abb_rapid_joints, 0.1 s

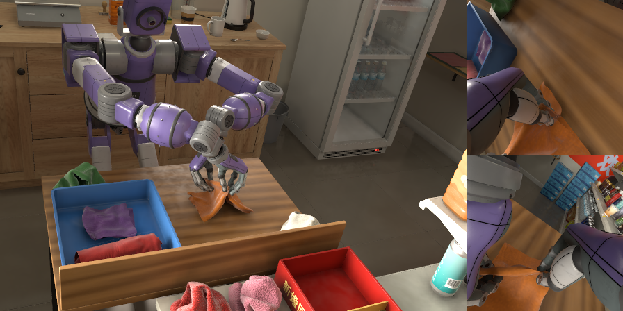R joints 120 -5 -89 45 114 -61 -47, 583 172 89, 0 2 -100, 1 100 2, 0, tips 13 35 125, 19 50 125, 5 49 125, -13 47 121. L joints 102 51 -75 116 70 -72 -37, 501 146 39, 36 35 -86, 1 93 38, 0, tips 14 -40 126, 21 -54 127, 4 -53 126, -13 -47 122. Torso joints 340. Base. Camera 1634 -404 927, -75 41 -52, 39 91 16
T_ROB_R: MoveAbsJ [119.6,-4.7,-88.9,45.0,114.1,-60.8,-47.1], vmax, fine, tool0;
T_ROB_R: g_MoveTo 0.0;
T_ROB_R: Set_thumb [13.4,34.9,124.6];
T_ROB_R: Set_index [19.1,50.0,125.4];
T_ROB_R: Set_middle [4.7,49.0,125.0];
T_ROB_R: Set_ring [-12.5,47.0,121.3];
T_ROB_L: MoveAbsJ [102.3,50.7,-75.1,116.0,70.4,-72.3,-37.0], vmax, fine, tool0;
T_ROB_L: g_MoveTo 0.0;
T_ROB_L: Set_thumb [14.2,-40.3,126.1];
T_ROB_L: Set_index [20.7,-53.6,126.5];
T_ROB_L: Set_middle [4.1,-53.1,126.5];
T_ROB_L: Set_ring [-12.8,-46.6,121.8];
Set_torso [339.5];
Set_base [0.0,0.0,0.0];

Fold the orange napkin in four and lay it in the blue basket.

T_ROB_R: MoveAbsJ [119.9,-4.8,-88.9,44.7,114.1,-61.1,-47.1], vmax, fine, tool0;
T_ROB_R: Set_thumb [16.5,54.5,117.9];
T_ROB_R: Set_index [19.9,37.9,120.9];
T_ROB_R: Set_middle [4.7,44.5,123.0];
T_ROB_L: MoveAbsJ [102.3,51.2,-74.5,115.7,72.1,-72.1,-37.5], vmax, fine, tool0;
T_ROB_L: Set_thumb [16.6,-66.1,116.6];
T_ROB_L: Set_index [19.8,-38.0,120.4];
T_ROB_L: Set_middle [4.3,-45.6,122.8];
T_ROB_L: Set_ring [-12.7,-47.3,121.7];
Set_base [0.0,0.1,0.0];
